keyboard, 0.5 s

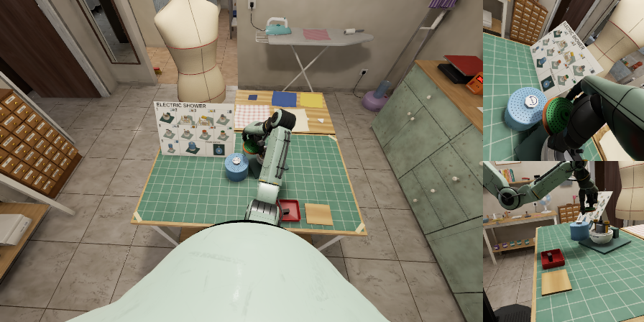R 54 700 588, 0 100 -1, -66 0 75, 56, tips 20 5 149, 20 107 150, 8 54 76, -13 52 68. Camera 1750, 0 81 58, 100 0 0

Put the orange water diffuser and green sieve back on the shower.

> d77 r1 w31 x15
